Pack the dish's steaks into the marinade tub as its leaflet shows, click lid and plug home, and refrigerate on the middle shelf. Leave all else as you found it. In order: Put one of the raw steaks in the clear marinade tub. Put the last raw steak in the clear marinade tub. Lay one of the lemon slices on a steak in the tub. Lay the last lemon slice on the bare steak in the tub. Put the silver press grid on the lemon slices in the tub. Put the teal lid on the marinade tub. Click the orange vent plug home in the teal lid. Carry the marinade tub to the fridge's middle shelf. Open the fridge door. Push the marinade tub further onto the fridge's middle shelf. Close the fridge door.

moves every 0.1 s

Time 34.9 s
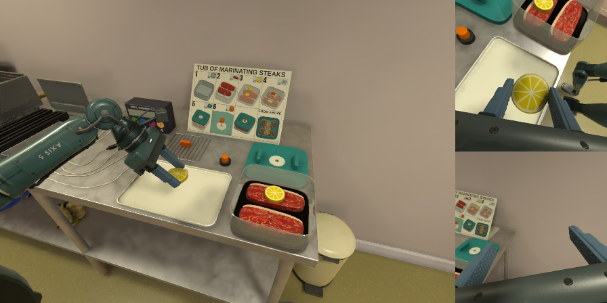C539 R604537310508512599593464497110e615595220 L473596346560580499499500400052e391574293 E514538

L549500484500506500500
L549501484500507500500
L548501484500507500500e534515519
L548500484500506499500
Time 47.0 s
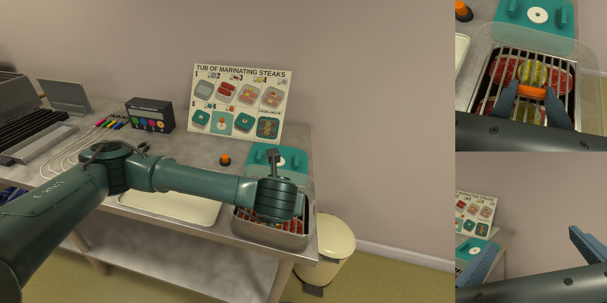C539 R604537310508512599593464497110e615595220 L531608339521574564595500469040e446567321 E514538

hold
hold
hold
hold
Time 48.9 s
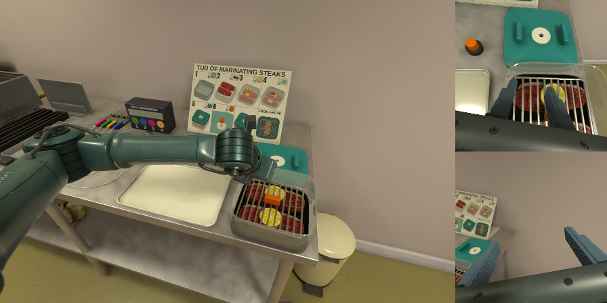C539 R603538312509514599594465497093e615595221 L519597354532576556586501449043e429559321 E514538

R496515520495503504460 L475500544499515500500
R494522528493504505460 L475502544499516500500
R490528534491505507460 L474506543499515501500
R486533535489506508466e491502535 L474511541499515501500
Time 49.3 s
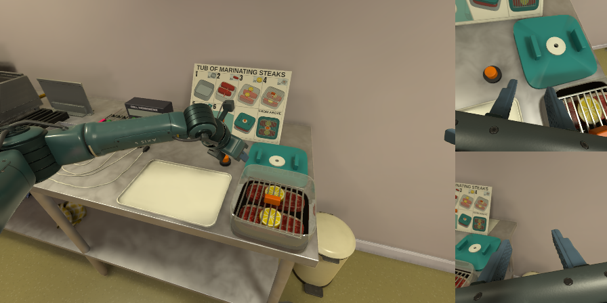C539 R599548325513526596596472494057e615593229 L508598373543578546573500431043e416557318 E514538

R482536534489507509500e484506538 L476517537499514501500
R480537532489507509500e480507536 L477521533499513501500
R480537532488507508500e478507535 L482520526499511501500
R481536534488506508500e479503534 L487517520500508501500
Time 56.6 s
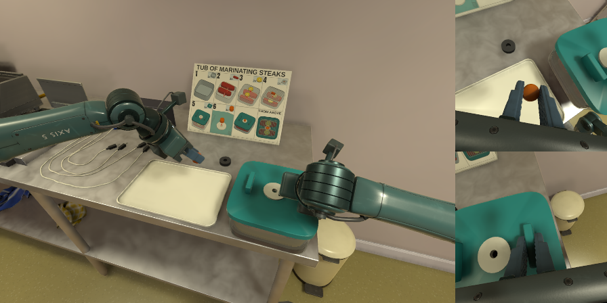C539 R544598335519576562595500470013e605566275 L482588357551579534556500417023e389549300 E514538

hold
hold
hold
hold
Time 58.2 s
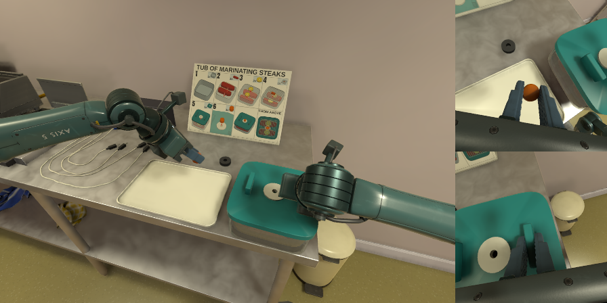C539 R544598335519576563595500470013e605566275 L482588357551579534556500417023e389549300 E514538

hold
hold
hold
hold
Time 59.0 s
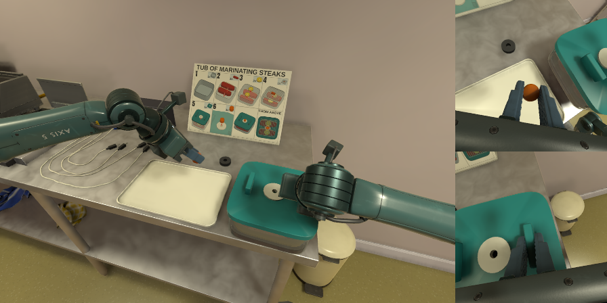C539 R544598335519576563595500470013e605566275 L482588357551579534556500417023e389549300 E514538

R497499490
R495500484e501494501
R494499481e501487503
R494499481e501484504
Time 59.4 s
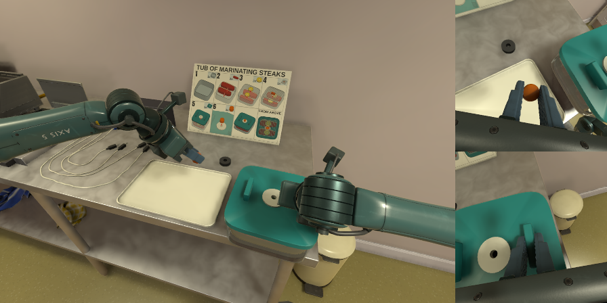C539 R543599329520575563595500470013e606564275 L482588357551579534556500417023e389549300 E514538

R494499481e501486504
R494499481e501486504
R494499481499499501500e499486504
R495499485e497488504
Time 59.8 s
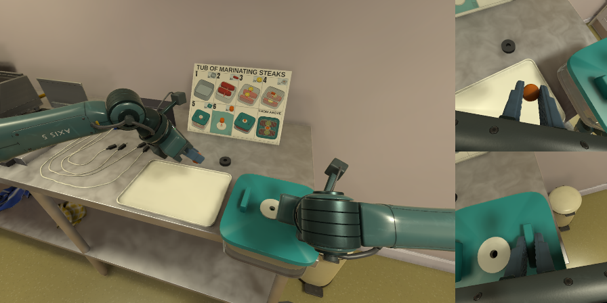C539 R541599321520575563595500470013e606558277 L482588357551579534556500417023e389549300 E514538

R497500490500500500517e499492503
Re499495502
R500500500
hold
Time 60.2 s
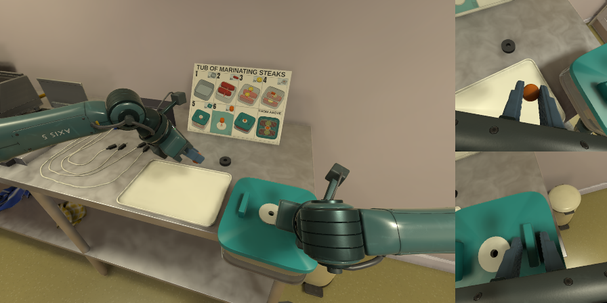C539 R540598319520575563595500470030e605555278 L482588357551579534556500417023e389549300 E514538

hold
R500500500
hold
hold
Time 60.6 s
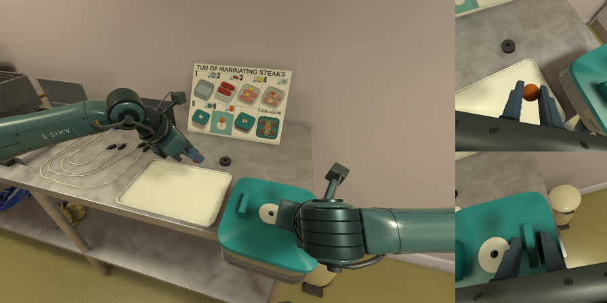C539 R540598319520575563595500470030e605555278 L482588357551579534556500417023e389549300 E514538

hold
R500496500
R500491500
R500487500
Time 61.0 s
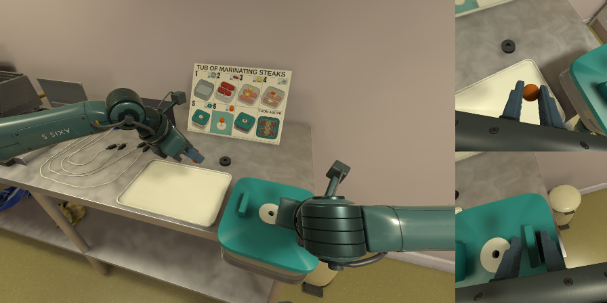C539 R540597319519575563595500470030e605554279 L482588357551579534556500417023e389549300 E514538

R500485500
R500487500e502490501
R500491501500499500493e500487501
R497496502499498500500
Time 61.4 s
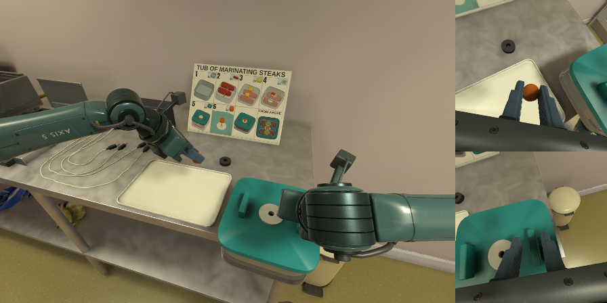C539 R540591319519575563596500471026e605550279 L482588357551579534556500417023e389549300 E514538

R493499502498496500495
R488500504498492501500
R483500506497488501500
R480501506496486501500
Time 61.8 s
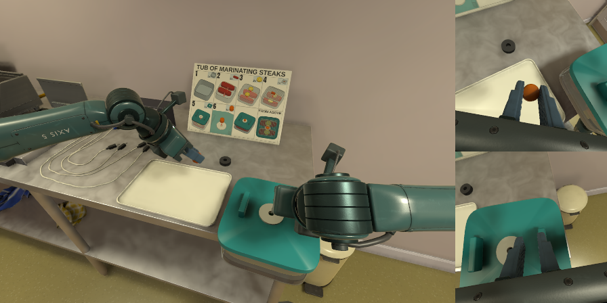C539 R535591321512578562598500482021e604549280 L482588357551579534556500417023e389549300 E514538

R478501506496485501500
R479500506497486501500
R482501506497488501500
R487508503498491500500
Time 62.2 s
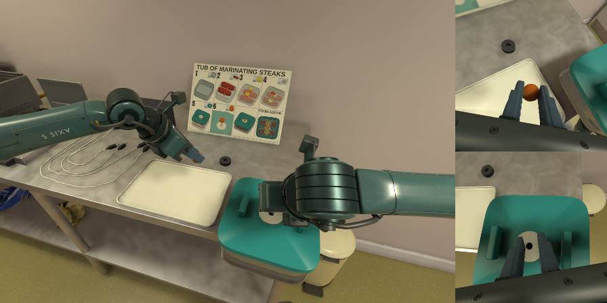C539 R526592323499581558600500502021e602549281 L482588357551579534556500417023e389549300 E514538

R492515502499495500500
R497516501e499505500
R500513500500499500500
R500509500
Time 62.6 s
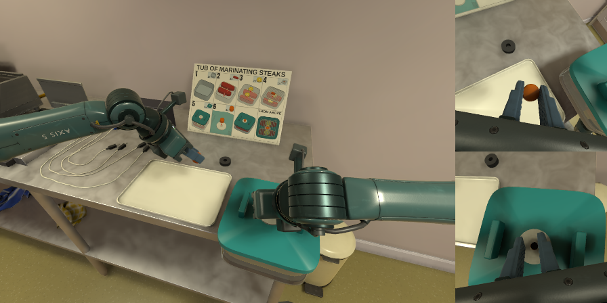C539 R524598324496582557600500507021e602551281 L482588357551579534556500417023e389549300 E514538

R500508499
R500508500
R500510500
R500513499
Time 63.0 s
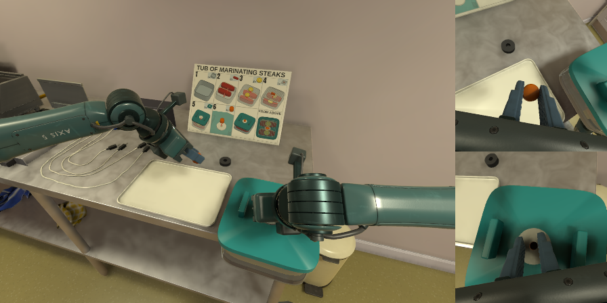C538 R524599324496581559600499507021e602552282 L482588358551579534556500417023e389549301 E514538

R500515499
R500515499497500501500
hold
hold
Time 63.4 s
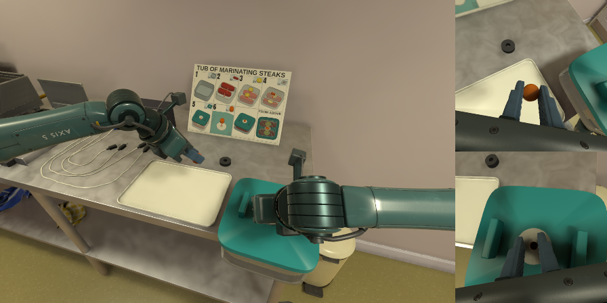C538 R524599324496580560600499507021e602553282 L482588358551579534556500417023e389549301 E514538

R500509500
R500502500
R500488500
R503474501499500501535 L501499500
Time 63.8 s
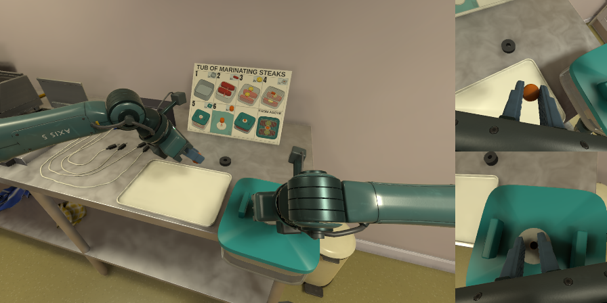C539 R524597324496582557600500507021e602551281 L482588357551579534556500417023e389549300 E514538

R516472505503498500500 L504499496
R530481510506497501500 L510500492500502500500
R541492514507496501500e539496465 L519500486500504500500
R545501515507495501500e538501459 L526499480500505500500
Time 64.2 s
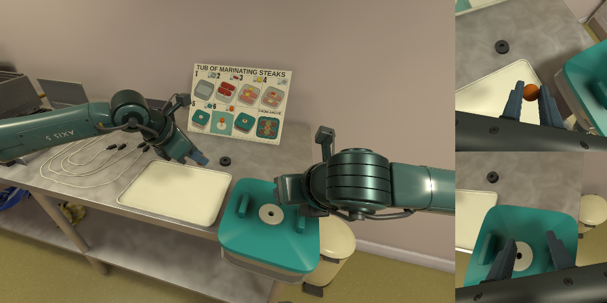C539 R536589328493578562599500511050e613547272 L486588354552579533553500415023e391550302 E514538

R546504515507495501500e534502457 L533499474500506500500
R546504515507496501500e531502456 L537499471500507500500
R546504516506496501500 L540499469500508500500
R546505515506495501500 L540498468500508500500e527499520
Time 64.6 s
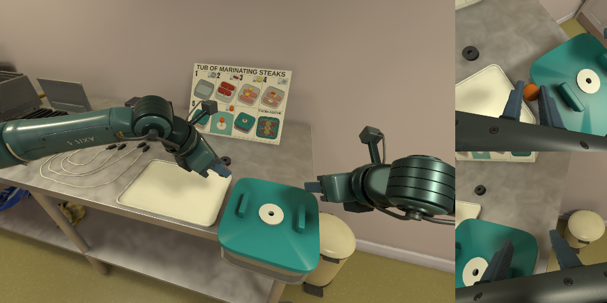C539 R556590334487571569598500518056e626548254 L502588342555579527544500410023e399551309 E514538

R543504514505495501500 L540499468500508500500
R539503513505496501500 L538499470500508500500
R532503511504497501500 L534500473500507500500
R526503509503498501500 L530501476500506500500
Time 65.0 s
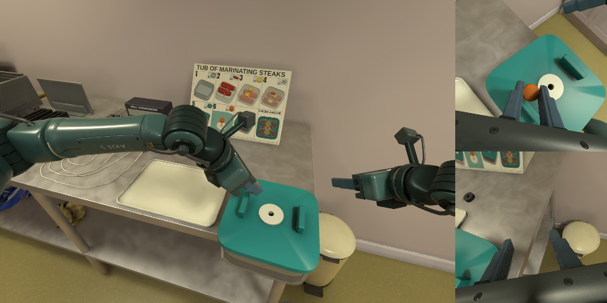C539 R573592340481566572597500525056e631549241 L518587329558579521534500406023e412551317 E514538

R518501506503498500500 L523507481
R511501504502499500500 L516512487500502499500
R505501502 L510512493
L505509496
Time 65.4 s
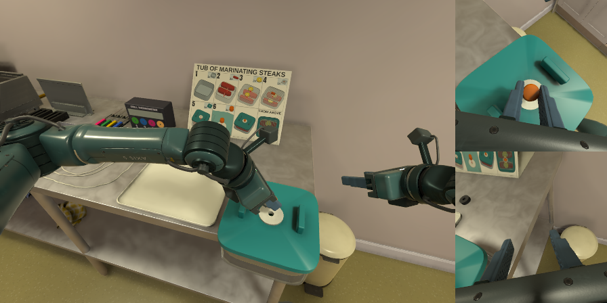C539 R578593342480564574596500527056e632549238 L526591323559579519530500405023e419555319 E514538

L502505498
hold
hold
hold
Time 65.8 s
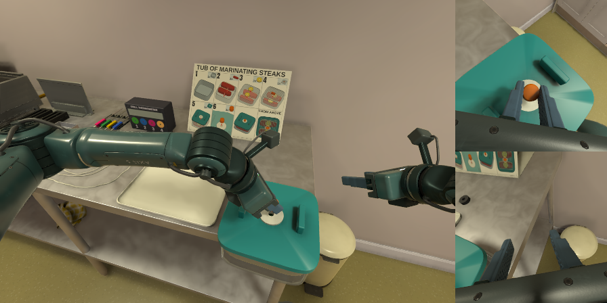C539 R578593342480564574596500526056e632549238 L527593322559579519530500405023e420555319 E514538

L500504500
L500508500
L500509499e500500500
L500507499
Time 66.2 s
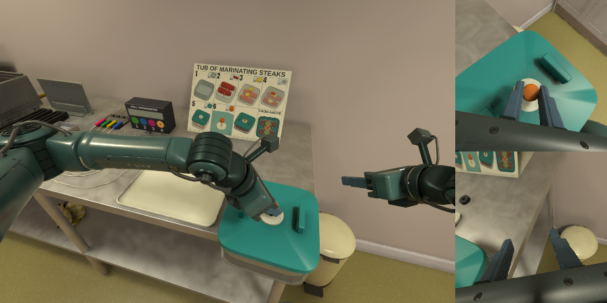C539 R578593342480564574596500526056e632549238 L527595322559579519530500405023e420556319 E514538

L500506500
L499506500
L499507500
L499508500
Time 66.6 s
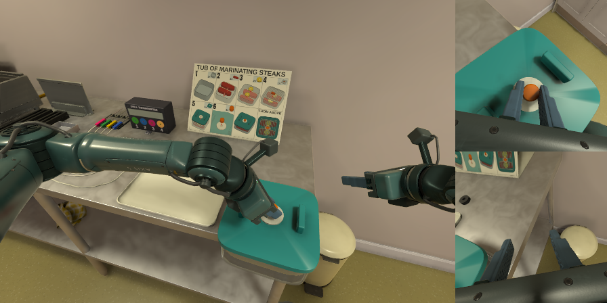C538 R578592342480564574596500526056e632549238 L527597322560578519530500405023e419557319 E514538

L499509500499500501500
R500500500 L500509500
hold
hold
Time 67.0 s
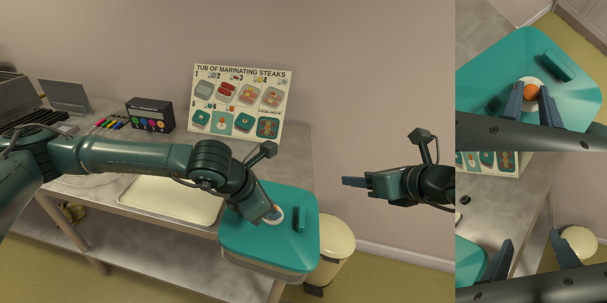C538 R578592342480564574596500526056e632549238 L527598322560578519530500405023e419557319 E514538

hold
L500504501499500501514
L500502501
L501500501500500501500
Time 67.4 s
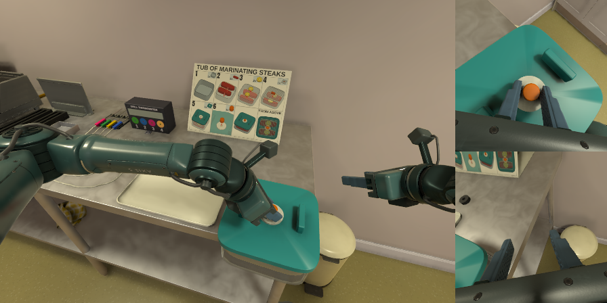C539 R578592342480564574596500526056e632549238 L527598322559579518530499405034e419557319 E514538

L500498501
L500493501
L500486500
L500478500
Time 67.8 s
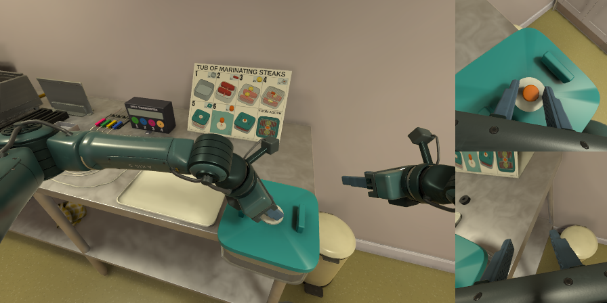C539 R578592342480564574596500526056e632549238 L527595322558579518530500405037e420556319 E514538

L500474500
L500478500
L501485500
L500493500
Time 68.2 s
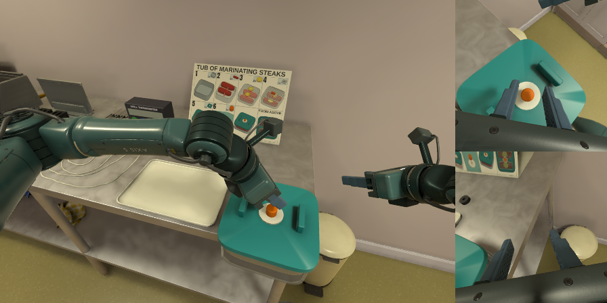C539 R578592342480564574596500526056e632549238 L527586322558579518530500405037e420551320 E514538

hold
hold
hold
B498500498
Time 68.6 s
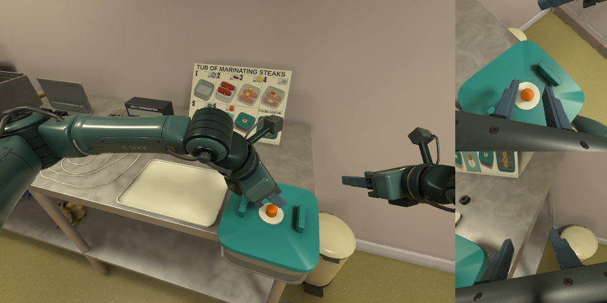C539 R578592342480564574596500526056e632549238 L526585322559579518530500405037e420551320 E514538

B493499490
B486498479
B478498468
B470497458
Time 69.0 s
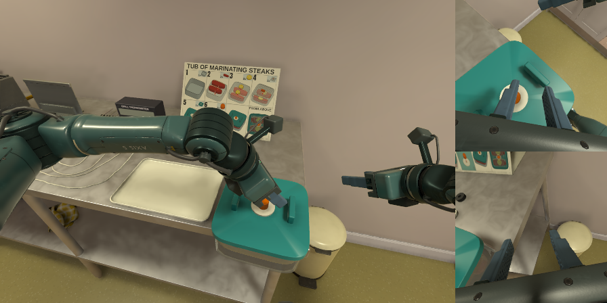C539 R578592342480564574596500526056e632549238 L526586322559579518530500405037e420551320 E514538

B463497449
B458496441
B454496434
B450496428
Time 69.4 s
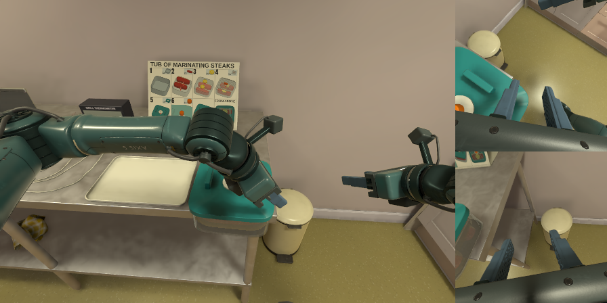C539 R578592342480564574596500526056e632549238 L526586322558579518530500405037e420551320 E514538

B447497424
B445497422
B444496421
B445496421
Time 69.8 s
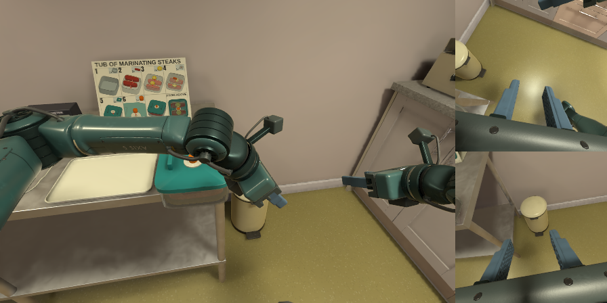C539 R578592342480564574596500526056e632549238 L526586322558579518530500405037e420551320 E514538

B446497423
B449497427
B453496432
B458496438
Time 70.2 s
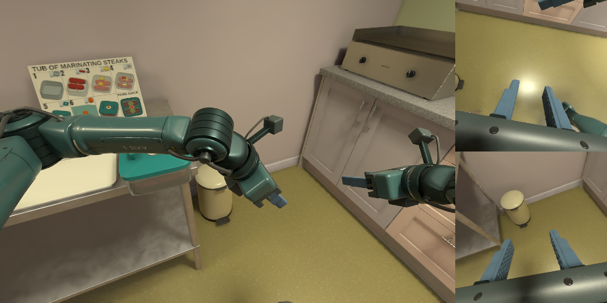C538 R578592342480564574596500526056e632549238 L527585322558579518530500405037e420551321 E514538

B462497446
B469497456
B476498466
B483498475
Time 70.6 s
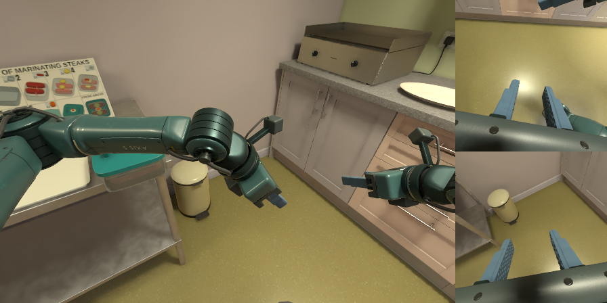C538 R578592342480564574596500526056e632549238 L526585322558579518530500405037e420551321 E514538

B491499486
hold
hold
L496502503497500499540 B500500500
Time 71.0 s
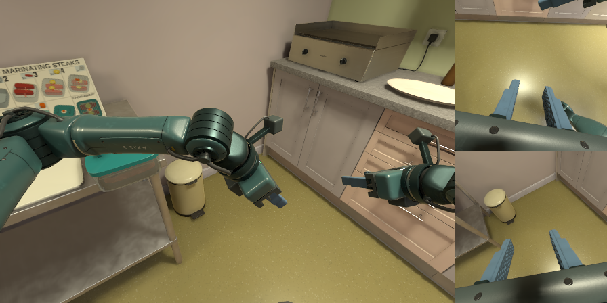C539 R578592342480564574596500526056e632549238 L526586322558579518530500405037e420551320 E514538

L492502504493499497540
L486502508487498495540
L480504512482498493540
L475505515479497490540
